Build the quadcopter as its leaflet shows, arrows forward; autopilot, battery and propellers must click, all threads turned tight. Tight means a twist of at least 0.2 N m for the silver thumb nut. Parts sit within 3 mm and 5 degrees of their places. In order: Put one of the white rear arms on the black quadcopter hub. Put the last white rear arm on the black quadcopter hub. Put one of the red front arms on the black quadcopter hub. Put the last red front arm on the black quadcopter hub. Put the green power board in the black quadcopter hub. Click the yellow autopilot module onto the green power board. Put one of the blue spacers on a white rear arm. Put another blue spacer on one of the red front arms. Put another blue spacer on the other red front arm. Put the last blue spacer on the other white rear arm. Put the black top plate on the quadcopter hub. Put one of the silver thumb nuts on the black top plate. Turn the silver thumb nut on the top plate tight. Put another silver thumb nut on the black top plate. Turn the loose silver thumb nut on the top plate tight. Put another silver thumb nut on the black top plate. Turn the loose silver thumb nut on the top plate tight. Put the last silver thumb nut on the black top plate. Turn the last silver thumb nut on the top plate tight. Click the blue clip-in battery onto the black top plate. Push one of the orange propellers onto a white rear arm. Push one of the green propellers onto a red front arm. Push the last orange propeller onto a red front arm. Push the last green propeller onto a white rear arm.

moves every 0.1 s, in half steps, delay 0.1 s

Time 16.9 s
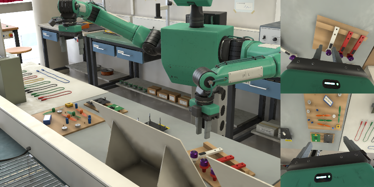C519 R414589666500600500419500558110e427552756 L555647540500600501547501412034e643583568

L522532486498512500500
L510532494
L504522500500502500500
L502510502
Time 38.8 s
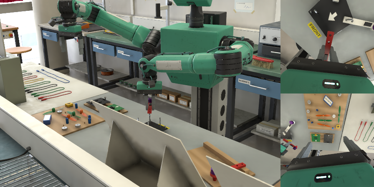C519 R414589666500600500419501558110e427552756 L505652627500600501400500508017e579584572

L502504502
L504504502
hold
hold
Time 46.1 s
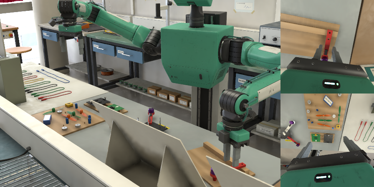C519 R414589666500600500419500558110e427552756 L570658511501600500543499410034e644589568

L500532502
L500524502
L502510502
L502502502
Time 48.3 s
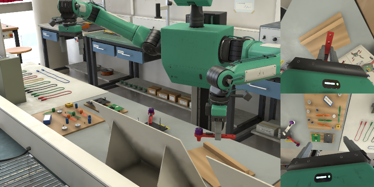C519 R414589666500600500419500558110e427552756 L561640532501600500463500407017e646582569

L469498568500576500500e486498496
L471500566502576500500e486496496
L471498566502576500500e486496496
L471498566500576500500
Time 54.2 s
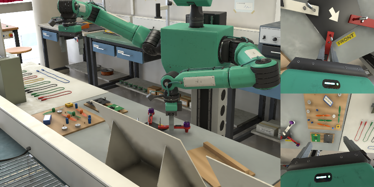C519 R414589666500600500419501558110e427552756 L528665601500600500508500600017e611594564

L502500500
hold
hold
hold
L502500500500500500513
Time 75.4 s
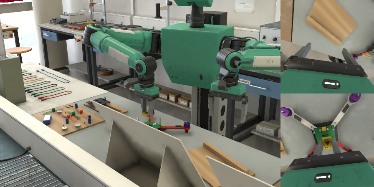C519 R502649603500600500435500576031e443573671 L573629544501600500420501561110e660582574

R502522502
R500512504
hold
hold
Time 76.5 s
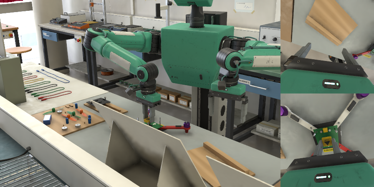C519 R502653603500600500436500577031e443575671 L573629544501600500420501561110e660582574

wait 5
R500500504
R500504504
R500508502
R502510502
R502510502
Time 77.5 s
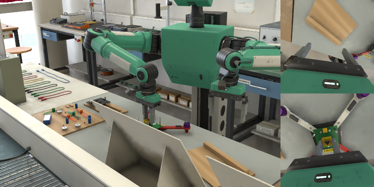C519 R502655603500600500436500577031e443576670 L573629544501600500420501561110e660582574

R500510504
R500508504
R500506504
hold
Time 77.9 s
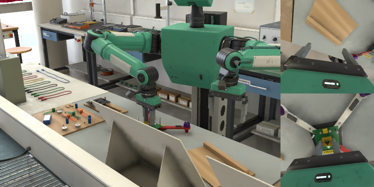C519 R502657603500600500436500577031e443577670 L573629544501600500420501561110e660582574

hold
R500506502
R500512502e504500496
R498516502e502506496
R498520504e500514496
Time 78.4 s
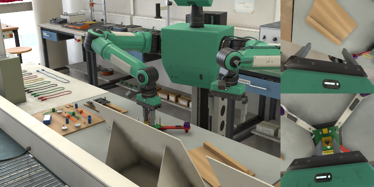C519 R502657603500600499436500577031e443577670 L573629544501600500420501561110e660582574

R498522504
R498524504
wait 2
R498518502
R500510502
R500504502
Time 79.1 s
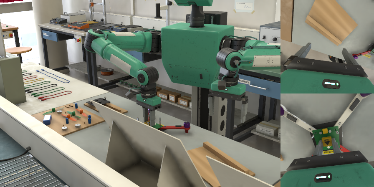C519 R502657603500600500436500577031e443577670 L573629544501600500420501561110e660582574

R500498504
R498492504
R498490504 L500496504
R500492504
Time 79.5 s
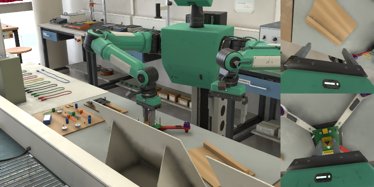C519 R502657603500600500436500577031e443576670 L573629544501600500420501561110e660582574

hold
hold
hold
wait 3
R500502502
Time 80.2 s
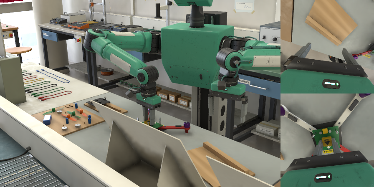C519 R502656603500600500436500577031e443576670 L573629544501600500420501561110e660582574

R500504502
R500504502
R500504504
hold
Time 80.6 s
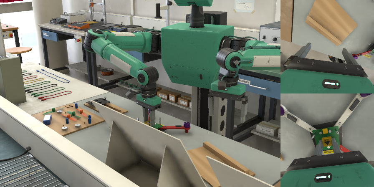C519 R502657603500600500436500577031e443577670 L573629544501600500420501561110e660582574

R498500504500498500511
hold
R500500502500500500500
hold
hold
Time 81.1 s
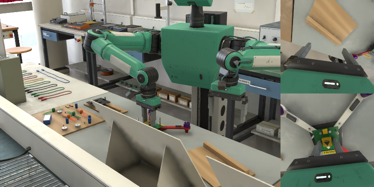C519 R502658603500600500435500576042e443577670 L573629544501600500420501561110e660582574

hold
R500494502
R498488502
R498474504
R498460504
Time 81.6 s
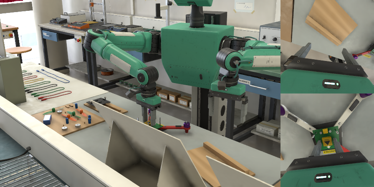C519 R502654603500600500435500576042e443576670 L573629544501600500420501561110e660582574

R492448506
R480446510
R460456516500498500500e480476532
R442468523500496500483
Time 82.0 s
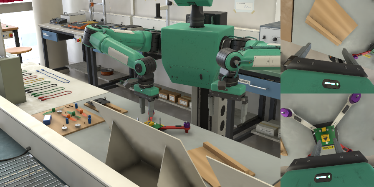C519 R496644605500600500434500575042e440570675 L573629544501600500420501561110e660582574

R420482531500496500500
R404492537500494500500
R396498541500494500500
R392498541500494500500e457508574
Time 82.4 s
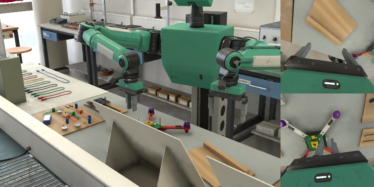C519 R478642612500600499432500573025e430571690 L573629544501600500420501561110e660582574

R390498541500492500500e463506574
R390498543500492502500
R390500543500494502500
R392502541500494500500
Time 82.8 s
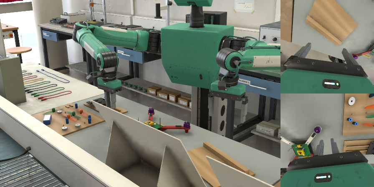C519 R451642622500600499427500569025e422573708 L573629544501600500420501561110e660582574

R404512537500494500500
R418522533e486518542
R438534525500496502500e492516524
R458540516
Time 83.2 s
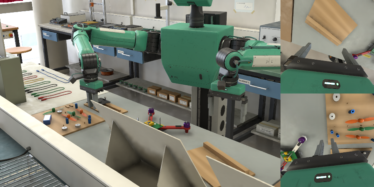C519 R436647628500600499425500566025e419577719 L573629544501600500420501561110e660582574

R478540510
R490534504
R498522502
R500510502
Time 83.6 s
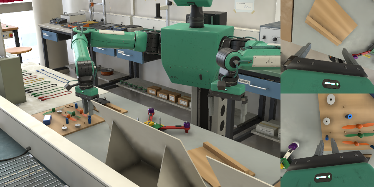C519 R432655629500600499425500566025e418581719 L573629544501600500420501561110e660583574

hold
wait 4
R502500500
hold
R502498502
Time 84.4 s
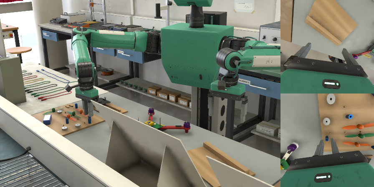C519 R432656629499600499425500566025e418581719 L573629544501600500420501561110e660583574

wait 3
R500500502
R500506502
R502512502
R502520502
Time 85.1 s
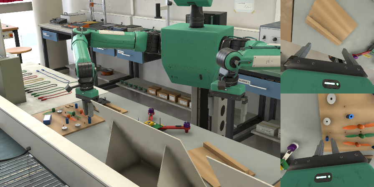C519 R433657629499600499425500566025e418582719 L573629544501600500420501561110e660583574

R500526502
R500520502
R502512502
hold
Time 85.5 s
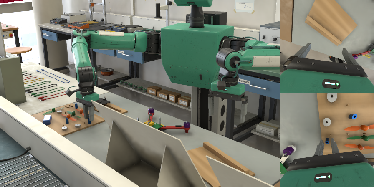C519 R433661629499600499425500566025e418584718 L573629544501600500420501561110e660582574

R500500502500500500475
hold
hold
hold
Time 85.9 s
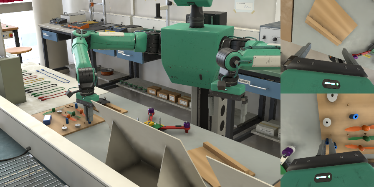C519 R433662629499600499425500566011e418584718 L573629544501600500420501561110e660583574

hold
R500494502
R502488502
R504472502500502500500
R508454500500506500500e504478494
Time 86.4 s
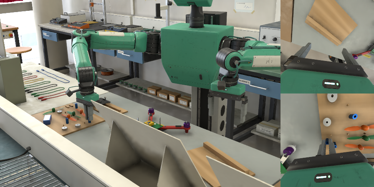C519 R433659629499600499425500567011e418583719 L573629544501600500420501561110e660583574

R524440492500514500500e508468484
R542430484500526500500
R566430473500542500500
R586436465500554500500
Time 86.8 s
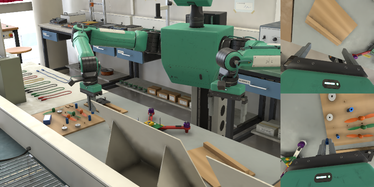C519 R442645625499600499440500580011e420575714 L573629544501600500420501561110e660582574

R600454459500564500500e529462430
R610470455500572498500e535464422
R614484453500574498500e541474414
R614494453498574500500e545480414
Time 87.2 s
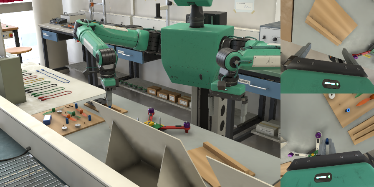C519 R465638614499600500488500599011e427567698 L573629544501600500420501561110e660582574

R608498457498570500500e549482418
R596500463498564498500e549482428
R574504471498550498500e541490442
R552512482500536500500
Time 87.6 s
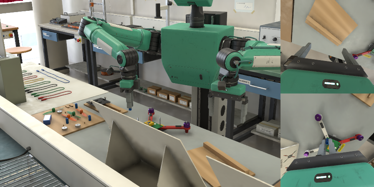C519 R487639605499600500537500593011e437563682 L573629544501600500420501561110e660582574

R530522490500522500500
R514530496498510498500
R504524502498504498500
R500512504
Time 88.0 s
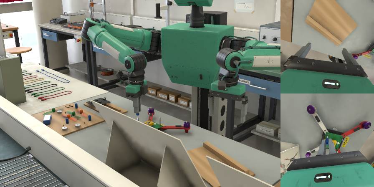C519 R490644603500600500544500590011e440565678 L573629544501600500420501561110e660582574

R500504504
hold
R500498502
hold
hold
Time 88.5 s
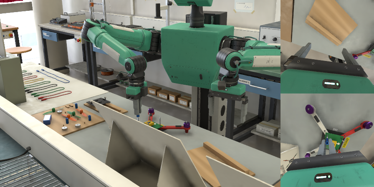C519 R490645603500600499544500590011e440566678 L573629544501600500420501561110e660582574

hold
R498498504
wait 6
R500500504
R500502504
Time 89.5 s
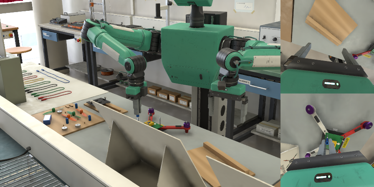C519 R490645604500600499544500590011e439566678 L573629544501600500420501561110e660582574

R500504504
R500504504
R500506504
R500506502
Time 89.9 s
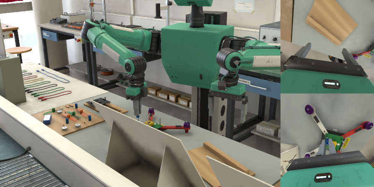C519 R490646604500600500544500590011e439566678 L573629544501600500420501561110e660582574

R500504502
R500504502
hold
hold
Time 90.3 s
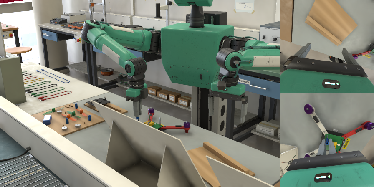C519 R490647604500600500544500590011e439567678 L573629544501600500420501561110e660582574

hold
R500500504
R500504504
R498510502
R500516502
R500524504
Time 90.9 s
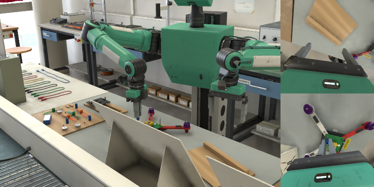C519 R490649604500600500544500590011e439568677 L573629544501600500420501561110e660582574

R500528504
R498526504
R500520502
R500512502
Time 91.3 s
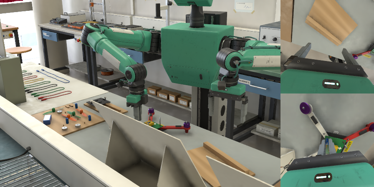C519 R490655604500600500544500590011e439571676 L573629544501600500420501561110e660582574

hold
hold
hold
R500500502500500502510
hold
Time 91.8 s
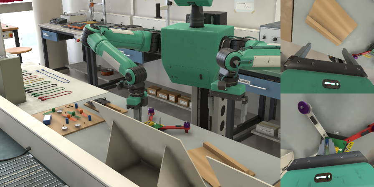C519 R490656604500600500544501590011e439572676 L573629544501600500420501561110e660582574

R500498504500500500500
hold
hold
R500498502
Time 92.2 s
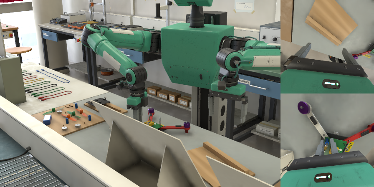C519 R490656604499600500544501590021e439572676 L573629544501600500420501561110e660582574

hold
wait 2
R500494502
R498488502
R496476504
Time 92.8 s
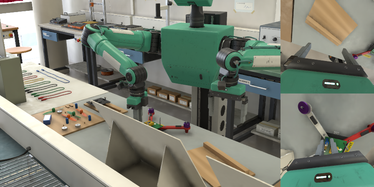C519 R490655604499600500544500590021e439571676 L573629544501600500420501561110e660582574

R492462508
R478452516
R462450524500500500504e482474536
R444458532e472480550
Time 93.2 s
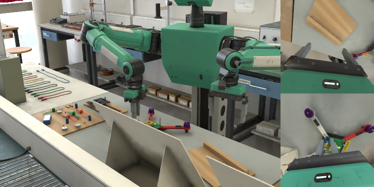C519 R486646606499600499544501590025e437566682 L573629544501600500420501561110e660582574

R426472543e463494562
R412486551e457502574
R402494557e457506582
R401498559e461512582
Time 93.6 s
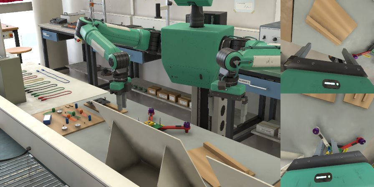C519 R467642617500600499544501590025e428566699 L573629544501600500420501561110e660582574

R401498559e465514582
R400500557e471514580
R402502557e477516574
R412512551e481520564
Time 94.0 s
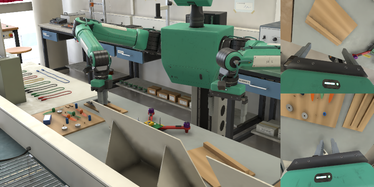C519 R446643629500600499544501590025e421569717 L573629544501600500420501561110e660582574

R426522543e484522552
R446536532e490524528
R462542522
R480540512
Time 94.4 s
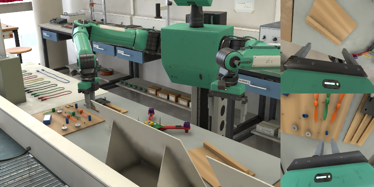C519 R432651637500600500544500590025e418573726 L573629544501600500420501561110e660582574

R492534508
R498520504
R502508502
R502502502
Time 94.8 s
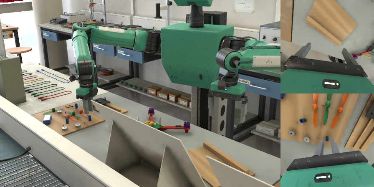C519 R431655637499600500544500590025e418576726 L573629544501600500420501561110e660582574

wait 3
R502500500
R502506500
R502514502
R500522502
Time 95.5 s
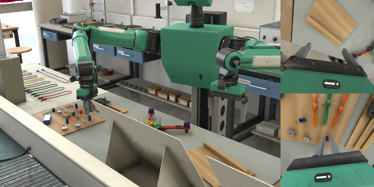C519 R432657637499600500544500590025e418577726 L573629544501600500420501561110e660582574

R500526502
R502520502
R502512502
hold
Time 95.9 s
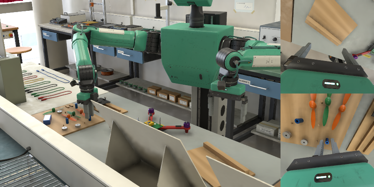C519 R432662637499600500544500590025e417579725 L573629544501600500420501561110e660582574

R500500502500500500475
hold
R500498502
hold
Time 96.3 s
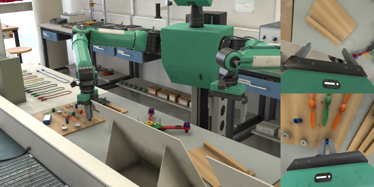C519 R432662637499600500544500590011e417579725 L573629544501600500420501561110e660582574

hold
R500494502
R500488502
R504472500
R510456498e504478498
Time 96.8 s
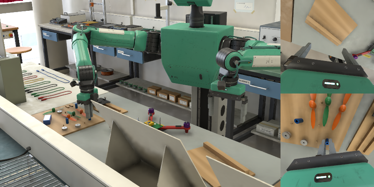C519 R432660637499600500544500590011e417578725 L573629544501600500420501561110e660582574

R524440492e508468488
R542430486
R566430475
R584436465
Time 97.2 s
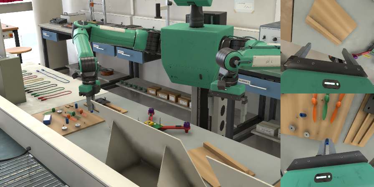C519 R439647634499600500544501590011e419571722 L573629544501600500420501561110e660582574

R602452459e523466432
R612470457e529470420
R614484453e533478414
R614494455e537486410
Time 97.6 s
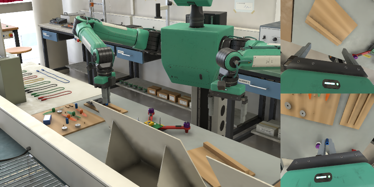C519 R461638624499600500544500590011e426564705 L573629544501600500420501561110e660582574

R614498455e543488408
R616498455e551488408
R616498455e557494408
R612498455e559498413
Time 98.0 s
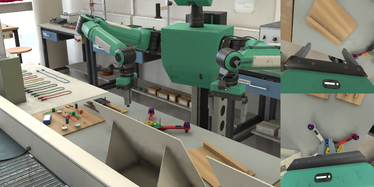C519 R486638614499600500544500590011e437561685 L573629544501600500420501561110e660582574

R604500459e561496421
R594500463
R574504471
R554512482
